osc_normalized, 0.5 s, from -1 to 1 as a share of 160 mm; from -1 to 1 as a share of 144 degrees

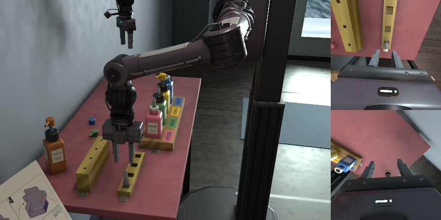R 500 -297 247, 0 0 -100, 58 -82 0, 66. L 398 469 123, 0 0 -100, -100 10 0, 34. Base. Camera 227 1405 762, 5 -89 -45, -100 -6 1

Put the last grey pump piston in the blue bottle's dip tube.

[0.000, 0.000, 0.000, 0.000, 0.000, 0.000, -0.20, -0.004, -0.012, -0.215, 0.000, 0.000, 0.000, 0.38, 0.000, 0.000, 0.000]
